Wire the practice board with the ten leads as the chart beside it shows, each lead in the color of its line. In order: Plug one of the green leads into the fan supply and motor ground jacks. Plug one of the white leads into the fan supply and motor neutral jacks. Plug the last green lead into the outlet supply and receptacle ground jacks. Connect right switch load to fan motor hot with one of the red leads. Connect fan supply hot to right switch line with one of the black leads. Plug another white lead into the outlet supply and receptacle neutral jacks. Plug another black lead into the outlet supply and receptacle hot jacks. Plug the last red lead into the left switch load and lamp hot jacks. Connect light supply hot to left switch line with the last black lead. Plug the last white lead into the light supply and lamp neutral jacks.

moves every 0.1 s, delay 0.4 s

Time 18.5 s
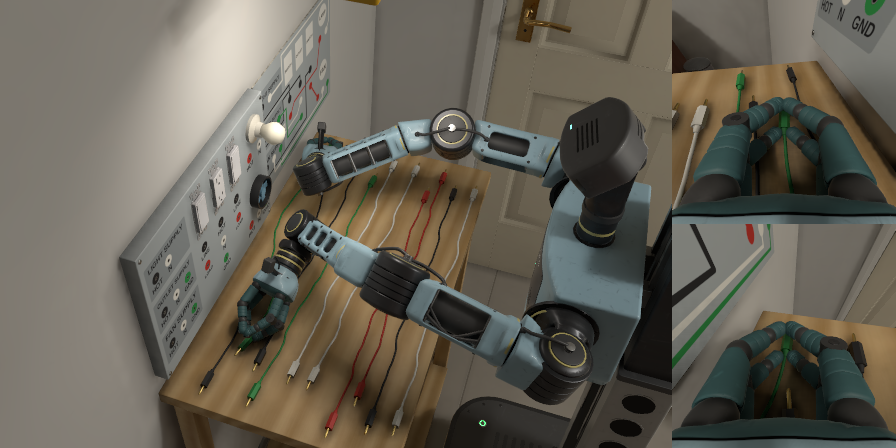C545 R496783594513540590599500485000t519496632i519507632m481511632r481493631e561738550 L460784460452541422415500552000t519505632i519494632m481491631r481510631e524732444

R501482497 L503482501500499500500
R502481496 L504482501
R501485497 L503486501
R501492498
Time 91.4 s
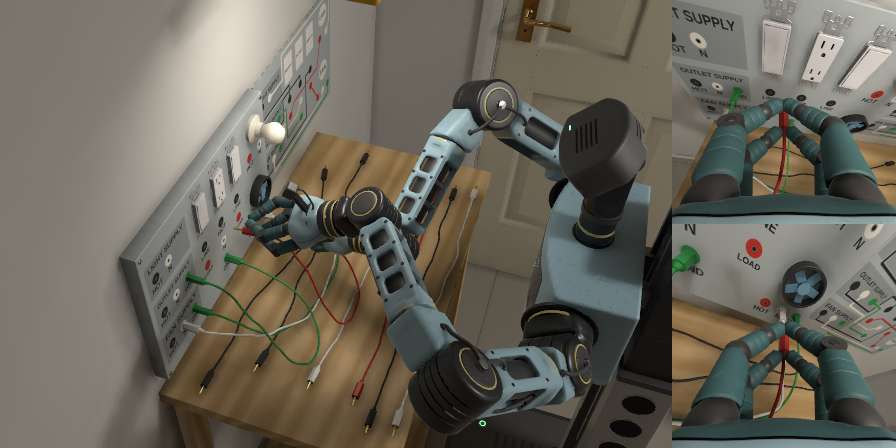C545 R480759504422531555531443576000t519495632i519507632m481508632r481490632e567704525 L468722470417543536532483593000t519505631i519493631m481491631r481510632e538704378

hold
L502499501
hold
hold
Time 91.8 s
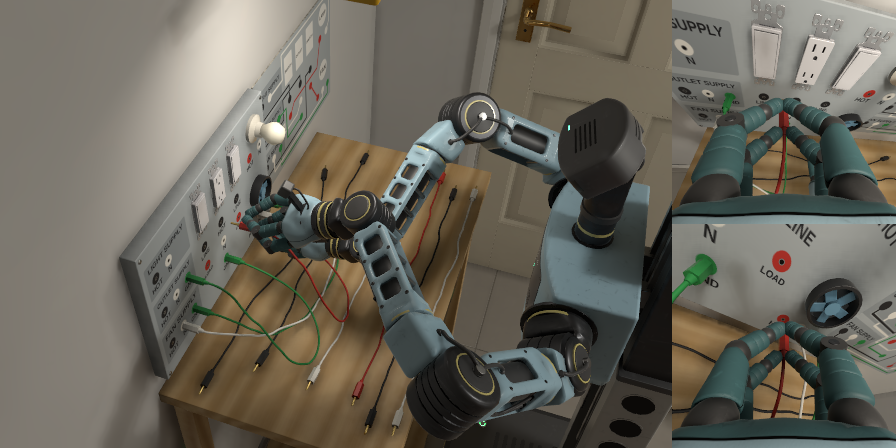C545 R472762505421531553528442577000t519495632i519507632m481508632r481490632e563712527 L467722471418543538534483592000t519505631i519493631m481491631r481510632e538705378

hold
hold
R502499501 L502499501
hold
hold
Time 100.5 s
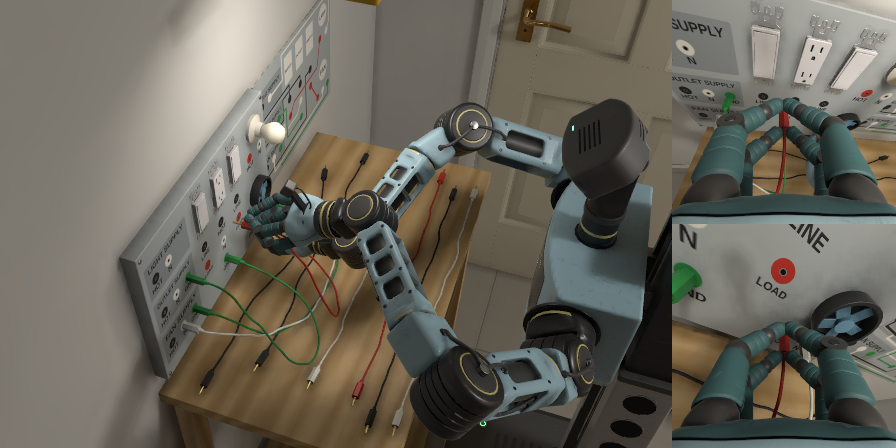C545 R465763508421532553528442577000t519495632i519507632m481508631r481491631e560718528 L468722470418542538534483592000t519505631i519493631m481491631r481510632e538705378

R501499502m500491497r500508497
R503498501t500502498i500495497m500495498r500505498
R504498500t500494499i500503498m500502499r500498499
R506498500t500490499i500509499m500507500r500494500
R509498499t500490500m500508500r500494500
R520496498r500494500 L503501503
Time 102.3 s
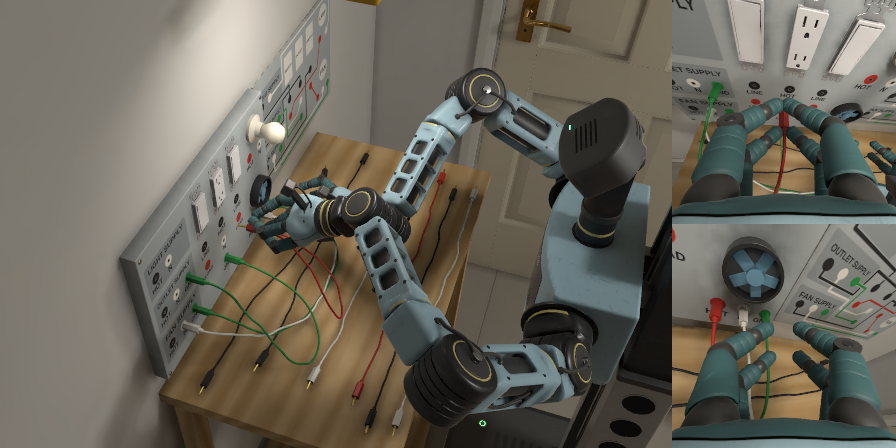C545 R488756528436531570556457571019t519482631i519517631m481518631r481483631e569708543 L470728475421548538535485592000t519505631i519493631m481491631r481510632e537703381

R510506544491523507500 L506509511501501501500
R509509542491523507500 L506509512
R508511539492523507500 L506510513501500501500
R506512537492523507500 L505510514501500501500
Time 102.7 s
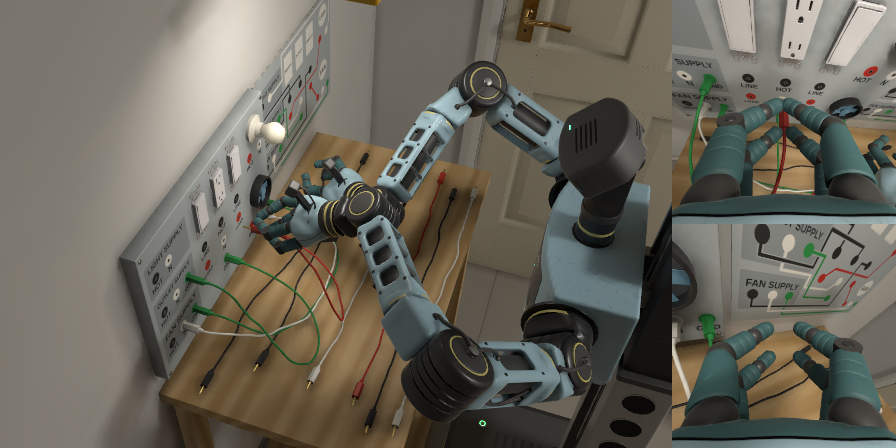C545 R493757543452534581575469558019t519482631i519518631m481518631r481482631e570710549 L471731478421548538535485593000t519505631i519493631m481491631r481510632e536703383

R505514535491523507500 L505511515502500502500
R503515532491523508500 L504511515502500502500
R502518530491523508500 L503512517502499502500
R500520527491522507500 L502512518502499502500e493499519
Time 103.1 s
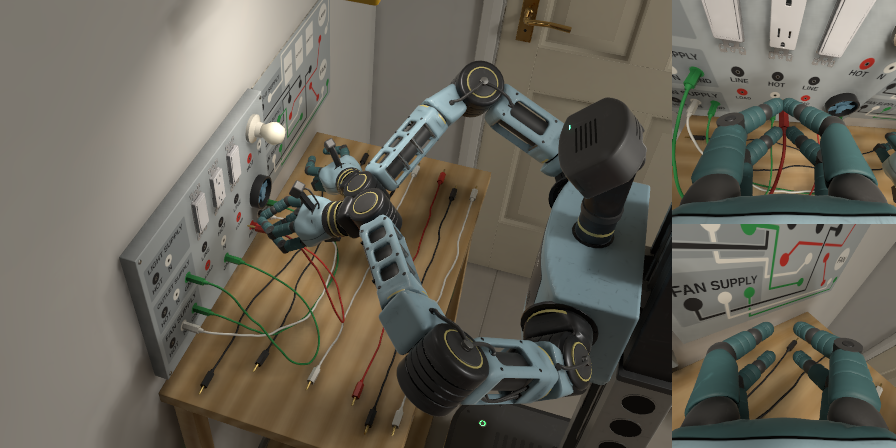C545 R496760555468539586588479542019t519482631i519518631m481518631r481482631e570714553 L472734481421547538535485592000t519505631i519493631m481491631r481510632e534703386

R499521525491522507500 L500513520502499502500e493499522
R498523522491522507500 L498514521
R497524519491522507500 L495514523501500502500
R496524514493517506500 L492514523
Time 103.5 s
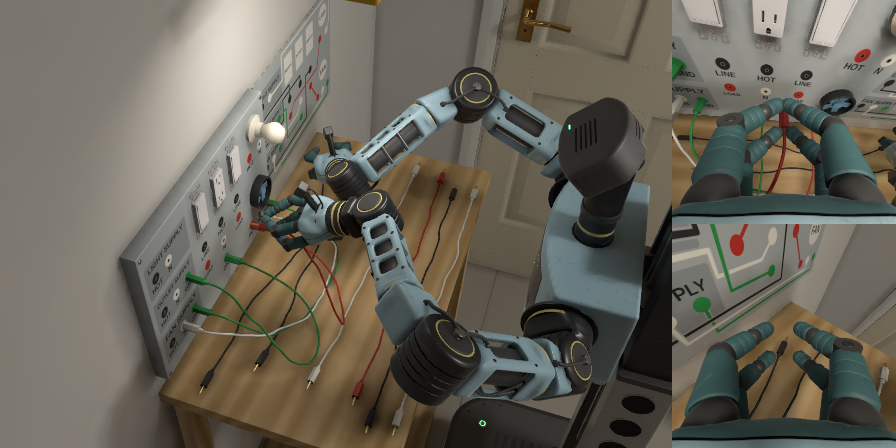C545 R497766566489546588598490518019t519482631i519518631m481518631r481482631e567719553 L473738487419545539535484592000t519505631i519493631m481491631r481510632e532703391

R496521510495511504500 L489512521
R497515506 L491508515
hold
hold
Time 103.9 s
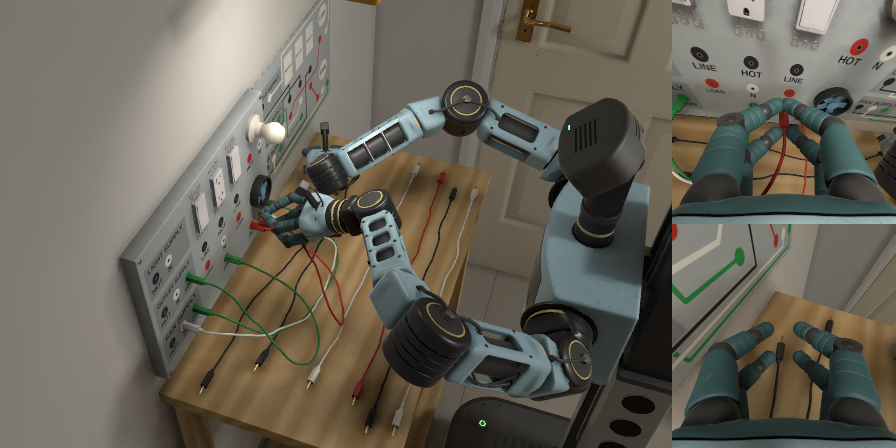C545 R496772572504553584600497497019t519482631i519518631m481518631r481482631e564727551 L472742493418543539535483592000t519505631i519493631m481491631r481510632e529703398

hold
hold
hold
hold
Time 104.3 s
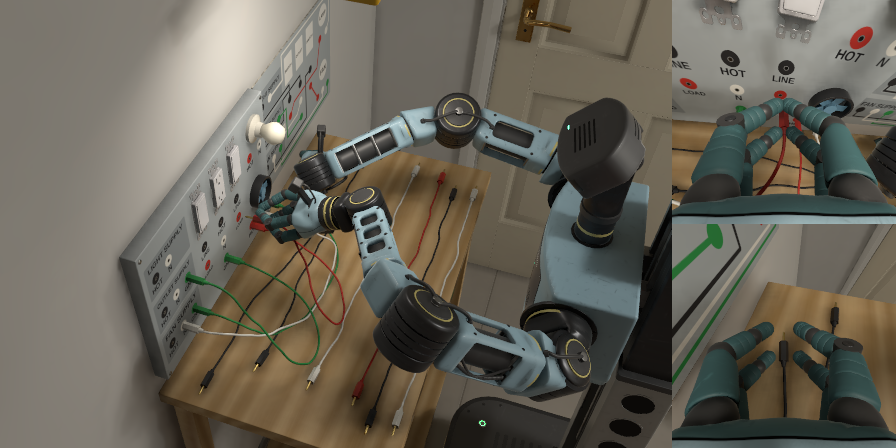C545 R495777574508556582600500491019t519482631i519518631m481518631r481482631e562730549 L469744497418542539535483592000t519505631i519493631m481491631r481510632e528704402

hold
L500499499
hold
hold
L501500499
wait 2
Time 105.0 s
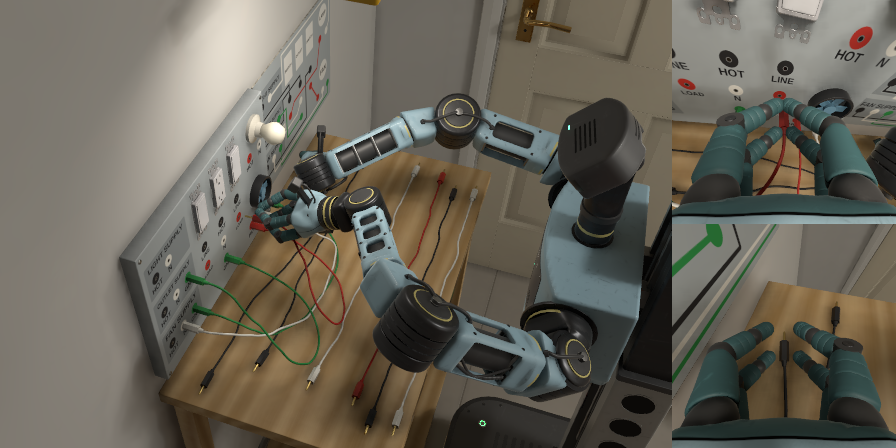C545 R495777574508556582600500491019t519482631i519518631m481518631r481482631e562730549 L469744497418542539535483592000t519505631i519493631m481491631r481510632e528704402

hold
L499500498
L496500497
L494500498
L494500500
L494500502
L494500502
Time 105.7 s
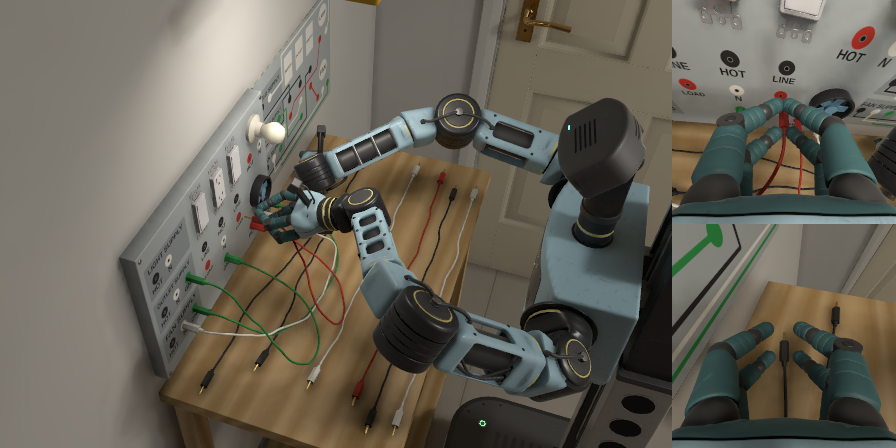C545 R495777574508556582600500491019t519482631i519518631m481518631r481482631e562730549 L468745497418542539535483592000t519505631i519493631m481491631r481510632e528705402

L495500502
L495500501
L496500501
L496500502
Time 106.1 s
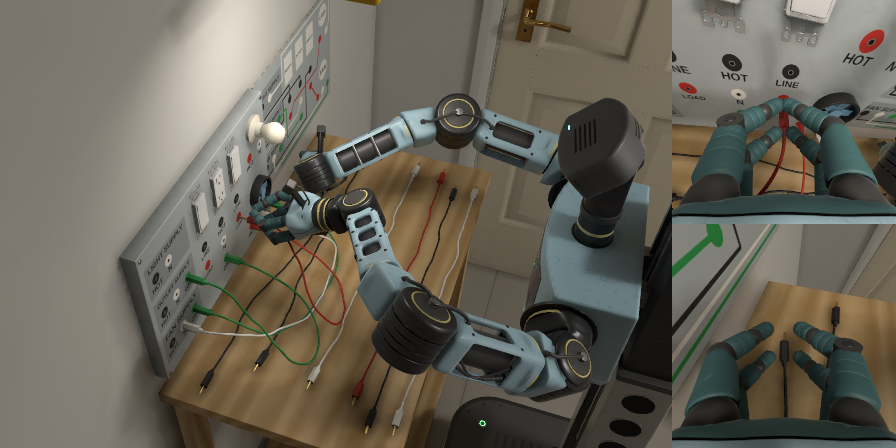C545 R495777574508556582600500491019t519482631i519518631m481518631r481482631e562730549 L466745497418542539535483592000t519505631i519493631m481491631r481510632e527705402

L495500502
L494501502
hold
hold
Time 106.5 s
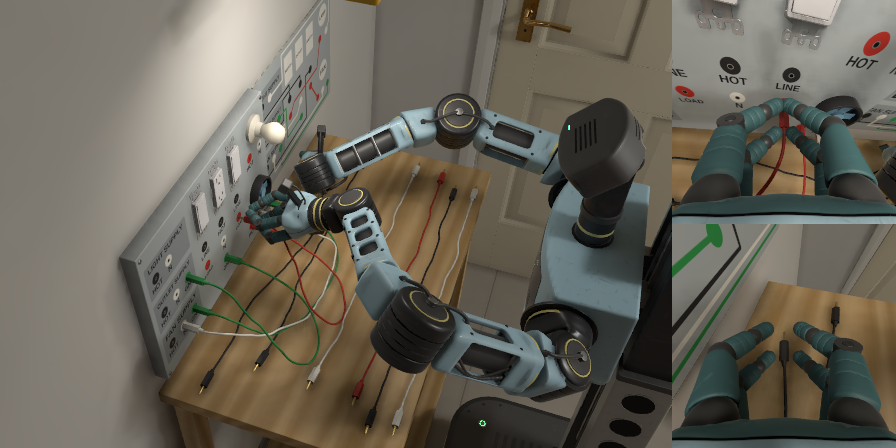C545 R495777574508556582600500491019t519482631i519518631m481518631r481482631e562730549 L465745497418542539535483592000t519505631i519493631m481491631r481509632e527706403

L499500501
hold
hold
hold
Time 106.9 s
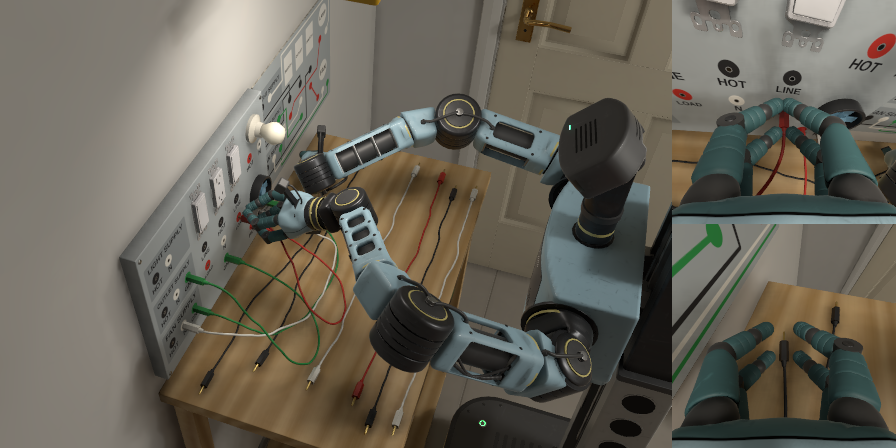C545 R495777574508556582600500491019t519482631i519518631m481518631r481482631e562730549 L463745498418543539535483592000t519505631i519493631m481491631r481509632e526706403

hold
L497500502
L494501503
L492502503
L491502503
R500500500 L490502503
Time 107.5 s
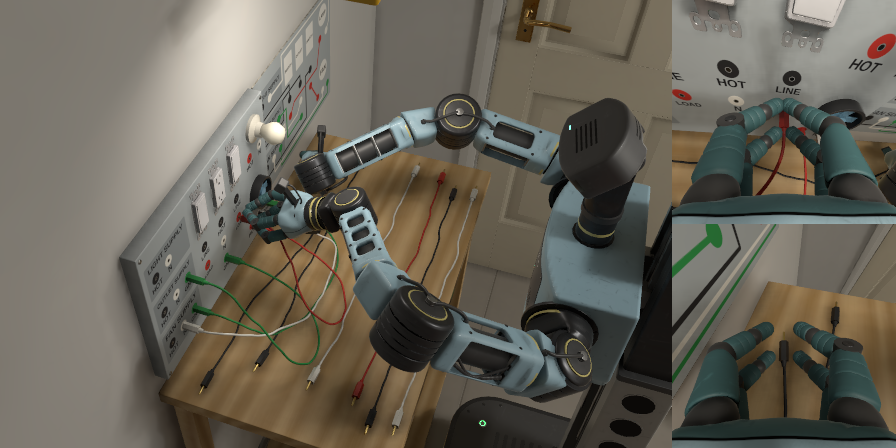C545 R495777574508556582600500491019t519482631i519518631m481518631r481482631e562730549 L463745498418543539535483592000t519505631i519493631m481491631r481509632e526706404

L489503504
hold
hold
hold
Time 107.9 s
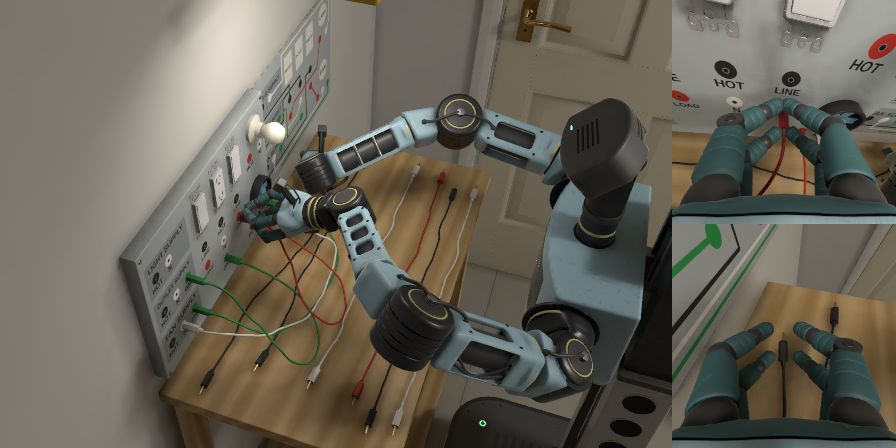C545 R495777574508556582600500491019t519482631i519518631m481518631r481482631e562730549 L462746498419543539535483592000t519505631i519493631m481491631r481509631e526707405

hold
L497500500e501497501
L502499498
L503498498t500500499i500503498m500505498r500495498
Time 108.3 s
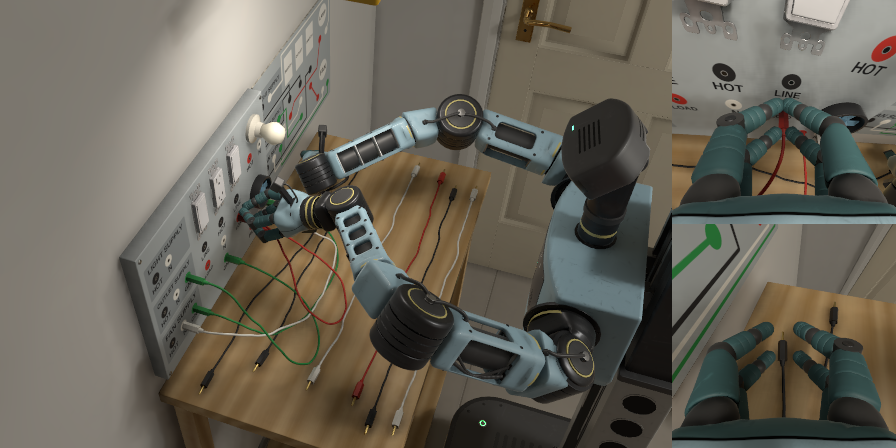C545 R495776573508556582600500491019t519482631i519518631m481518631r481482631e562730549 L461746499419543539535483592000t519505631i519493631m481491631r481509631e526707405

L505498497t500506500i500496500m500498500r500502499
L506499497t500510500i500492500m500494500r500506500
L509498495t500510500i500492501m500493500r500507500
L515492488
L520485479500499500500m500497500r500503500
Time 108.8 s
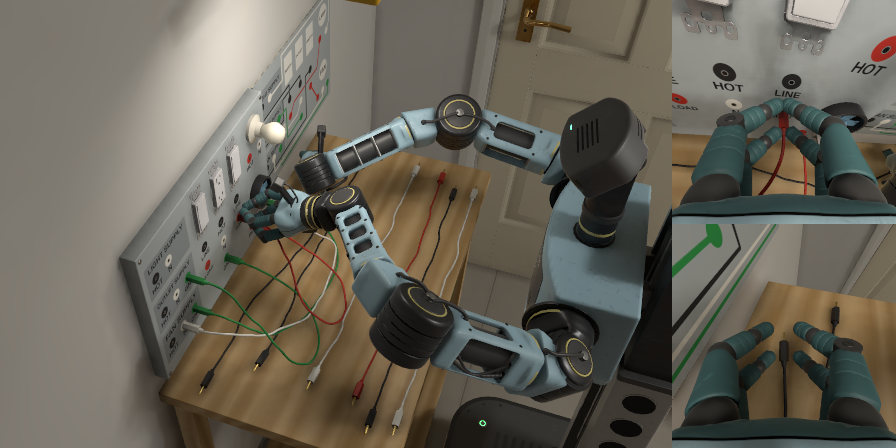C545 R494777574508556582600500491019t519482631i519518631m481518631r481482631e562730549 L462745499419543539535483592000t519507631i519492630m481490631r481510631e526706404

L521478465500494500500m500499500
L519475453499488499500e517487471
L517479446498482498500e518487475
L515486444497477498500t500502500i500497500m500498500r500502500e517488481
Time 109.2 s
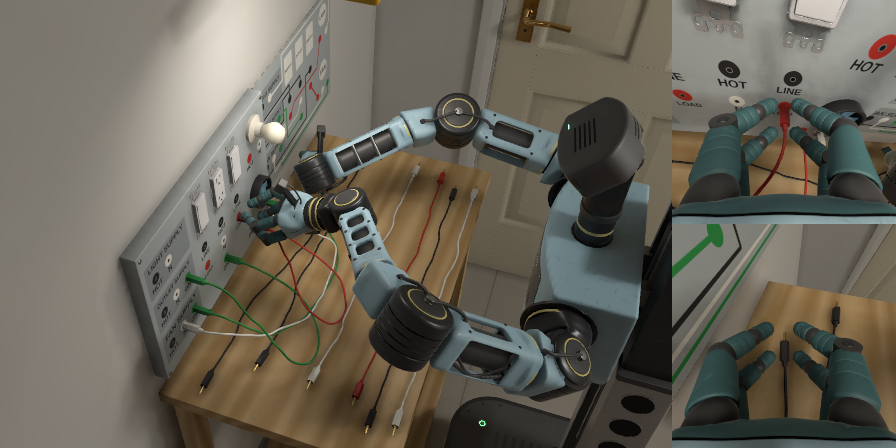C545 R495777574508556582600500491019t519482631i519518631m481518631r481482631e562730549 L464745497418542539535483592015t519516631i519485631m481484631r481516631e527705401

L514495444497474498500e513490488
L514502446497473498500i500498500e510492493
L515510448496473498500e507493497
L517517449496473498500
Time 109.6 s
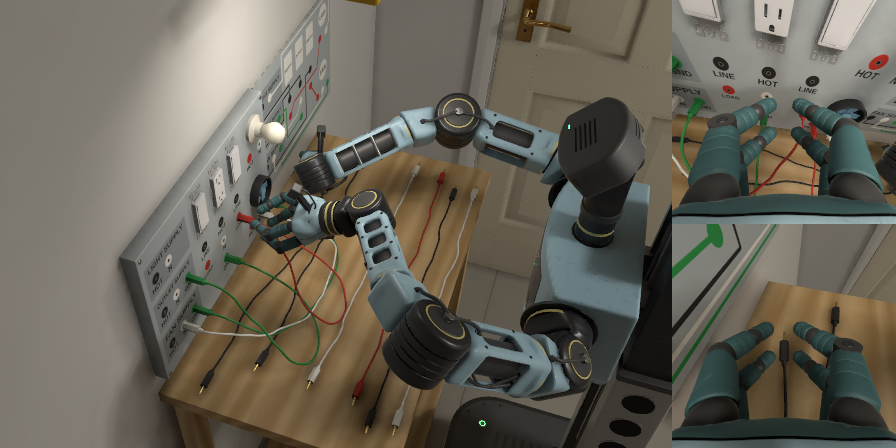C545 R495777574508556582600500491019t519482631i519518631m481518631r481482631e562730549 L470738482414543529524483596016t519516631i519484631m481484631r481516631e533701392

L518523451496472498500
L518528453496472498500
L518533455495472498500
L518538457495473498500
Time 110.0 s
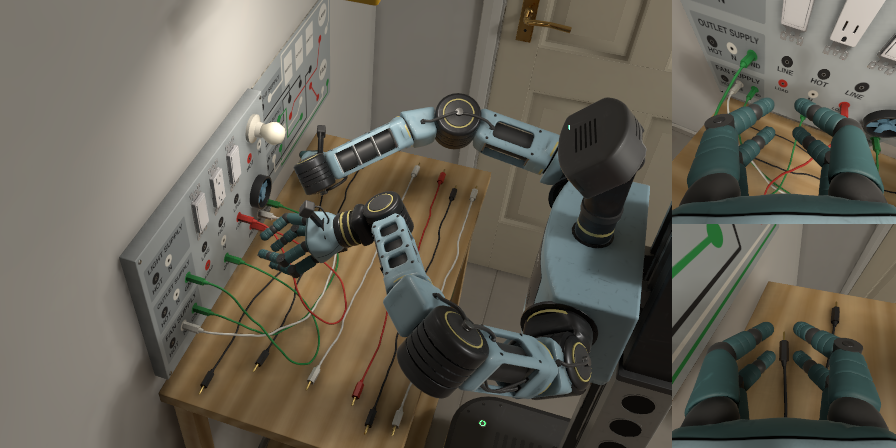C545 R495777574508556582600500491019t519482631i519518631m481518631r481482631e562730549 L474739465411545504497486599020t519518631i519482631m481482631r481518631e536699389

L517542459495473498500
L516546461495473498500
L512550465495473498500e481514525
L508553469495473498500
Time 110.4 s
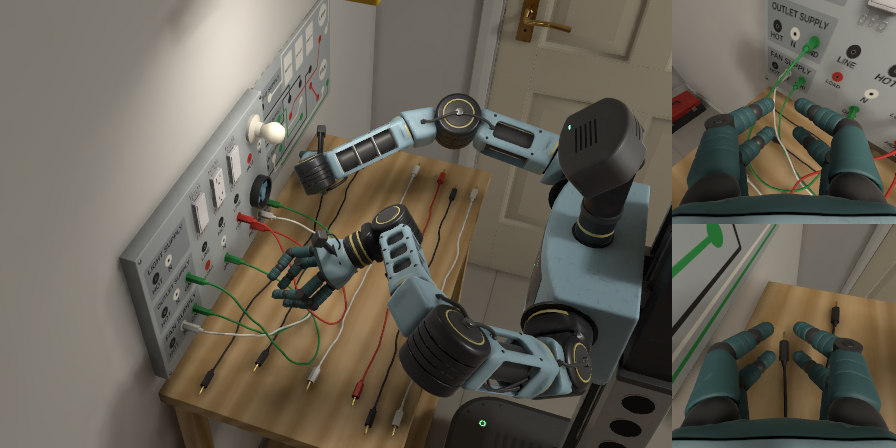C545 R495777574508556582600500491019t519482631i519518631m481518631r481482631e562730549 L479748450415547477469490594020t519518631i519482631m481482631r481518631e535700391

L498554476495474498500
L486553483495477498500
L467544496497484499500
L451532508498491499500
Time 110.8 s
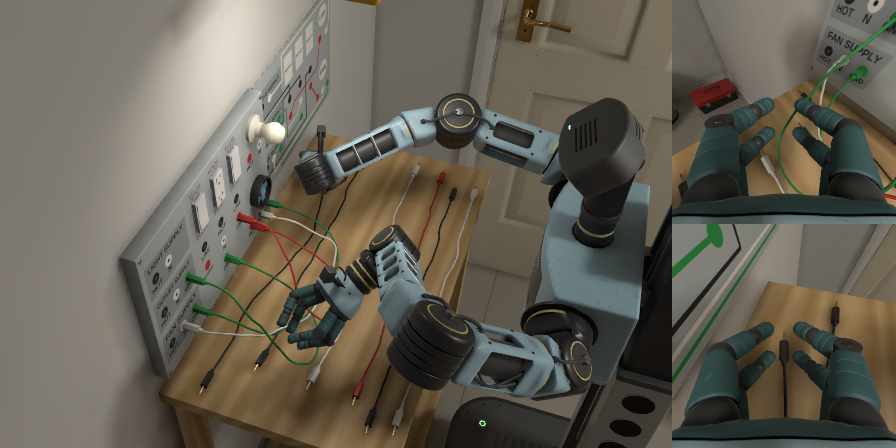C545 R495777574508556582600500491019t519482631i519518631m481518631r481482631e562730549 L483762438426547452444495582020t519518631i519482631m481482631r481518631e529704397

L440519517
L436510522500499500500
L437504523
L442501523e492530529
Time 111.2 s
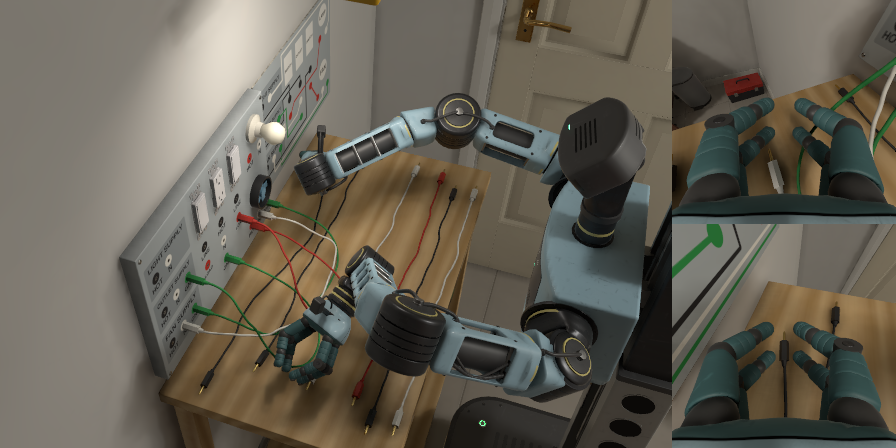C545 R495777574508556582600500491019t519482631i519518631m481518631r481482631e562730549 L478778433440545434426500567020t519518631i519482631m481482631r481518631e522713407

L449500520
L458499516
L472499510t500499501e497521515
Le498513508
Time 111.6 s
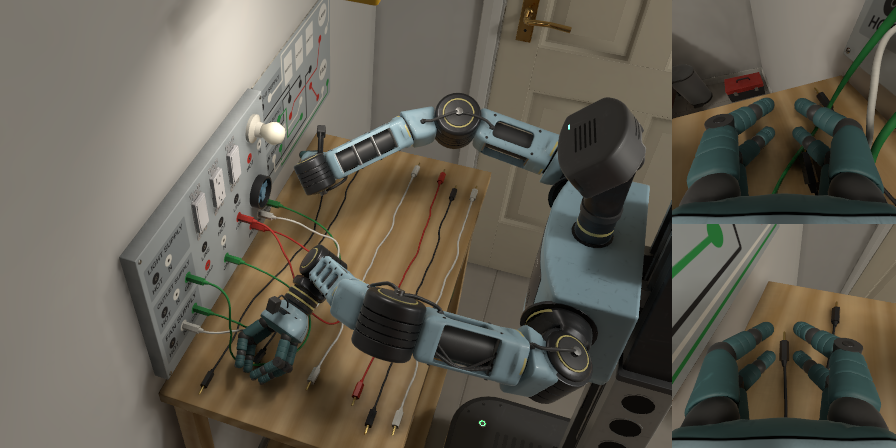C545 R495777574508556582600500491019t519482631i519518631m481518631r481482631e562730549 L458782439443545431423501564020t519518631i519482631m481482631r481518631e519721418

L494499502t500500501
hold
hold
hold
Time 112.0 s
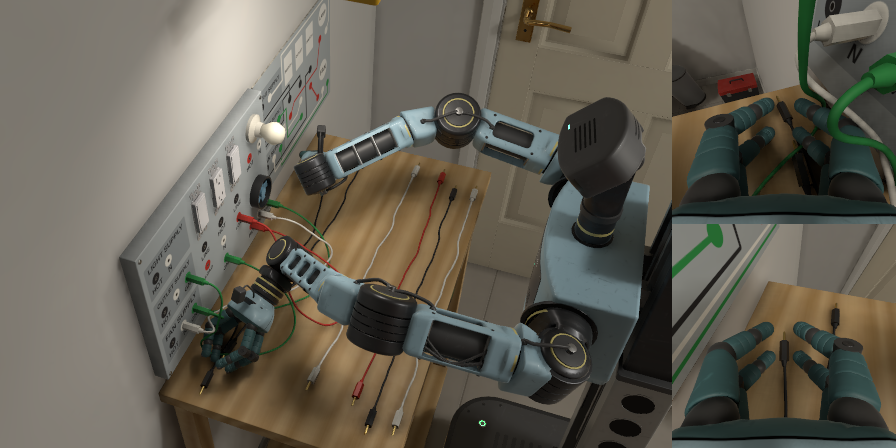C545 R495777574508556582600500491019t519482631i519518631m481518631r481482631e562730549 L446782444442545432424501565019t519517631i519482631m481482631r481518631e518728423

L503499509501500499500t500502500
L506499518
L509499526502500498500
L511500527502500498500t500495500i500506500m500505500r500495500
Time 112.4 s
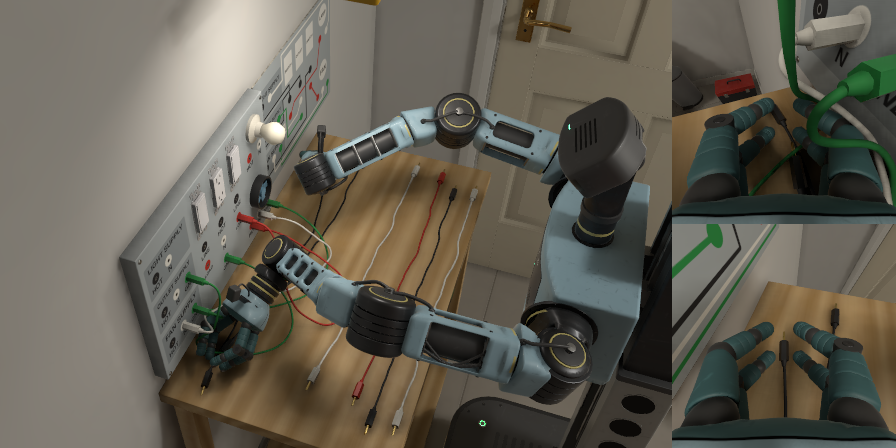C545 R495777574508556582600500491019t519482631i519518631m481518631r481482631e562730549 L445782444442545433424500566019t519517631i519482631m481482631r481518631e518728423

L509502521
L506504512t500494500m500505500r500495500
Lt500494500i500506500m500505500r500495500
Lt500494500i500506500m500505500r500495500
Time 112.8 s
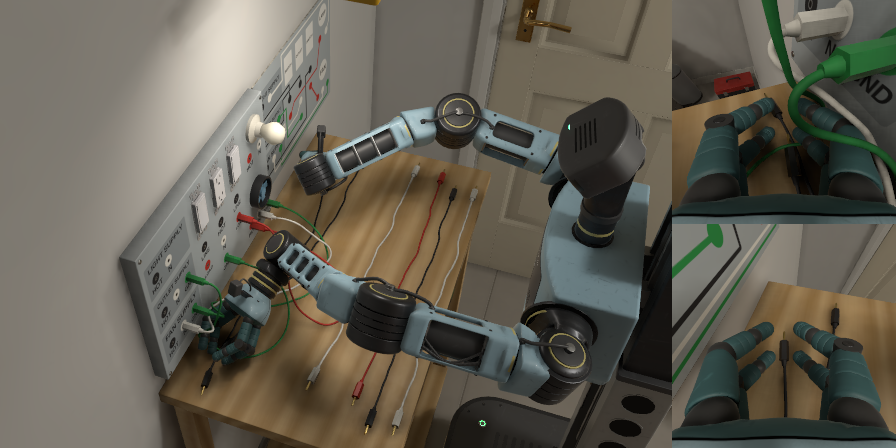C545 R495777574508556582600500491019t519482631i519518631m481518631r481482631e562730549 L447782451442547433425500566019t519517631i519483631m481482631r481517631e519729427

Lt500494500m500505500r500495500
L502499499t500494500i500506500m500505500r500495500
L505499495500499500500t500494500i500506500m500505500r500495500
L509499490500497500500t500494500m500505500r500495500
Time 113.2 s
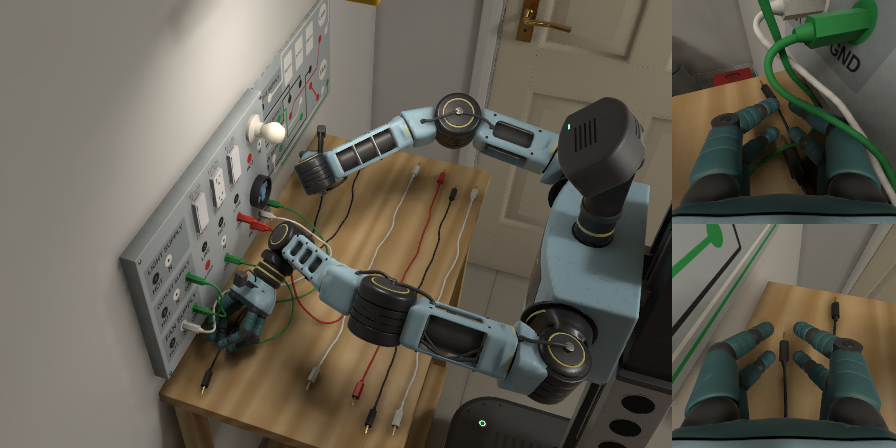C545 R495777574508556582600500491019t519482631i519518631m481518631r481482631e562730549 L448783454443548434425500566005t519510631i519489631m481488631r481512631e519730430

L514499484500496500500i500508499m500505500r500494500
L518499480500495500500m500506499r500494499
L521500476500494500500t500495498i500506498m500505499r500495499
L523499473500493500500t500492496i500511495m500508496r500492496
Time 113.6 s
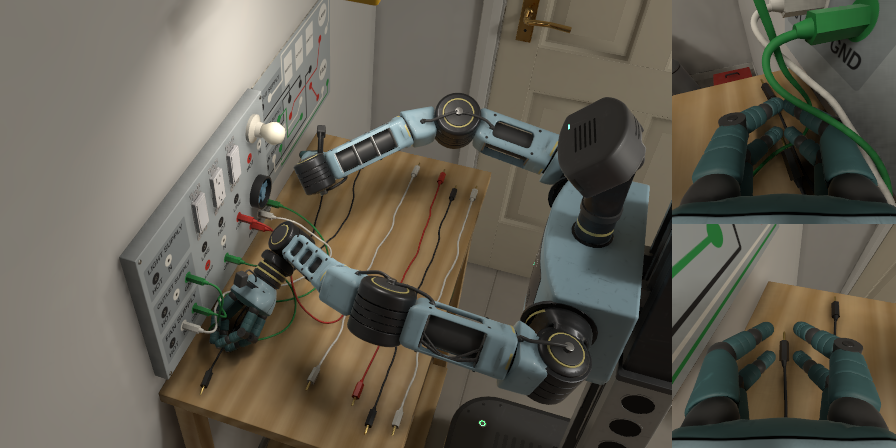C545 R495777574508556582600500491019t519482631i519518631m481518631r481482631e562730549 L449783453443548434424500565000t519505632i519492633m481493631r481507631e519729428

L525500470500492500500t500491495i500513493m500510495r500490495
L527499469500491500500t500491496i500513494
L528499468500491500500m500509496
L528499468500491499500
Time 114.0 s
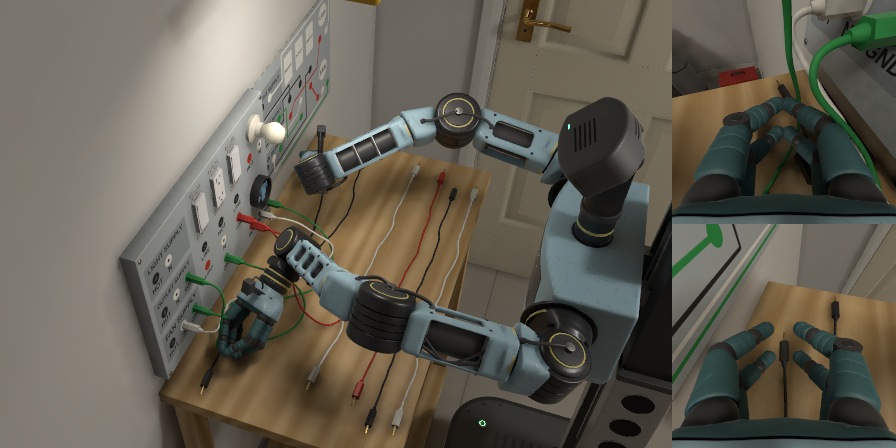C545 R495777574508556582600500491019t519482631i519518631m481518631r481482631e562730549 L455783446447548431421500561000t519504633i519493634m481493632r481506633e518726422

L527499469499491500500r500491496
L526499470499492500500t500500498i500503498m500502499r500499499
L525499472499492500500
L523499474500493499500t500500498i500503498m500502499
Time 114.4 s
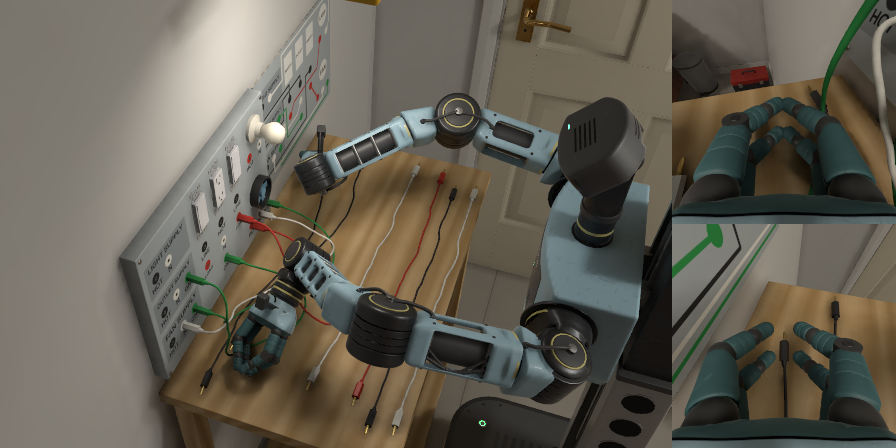C545 R495777574508556582600500491019t519482631i519518631m481518631r481482631e562730549 L463783436453549426416499554000t519504633i519493633m481494632r481506632e518724413

L520500478500494499500i500504497m500504498r500496498
L516500482500495500500t500497499i500505498m500505498r500495498
L511499488500496500500t500501499i500501498m500501498r500499498
Lt500508500i500494499m500493499r500506499
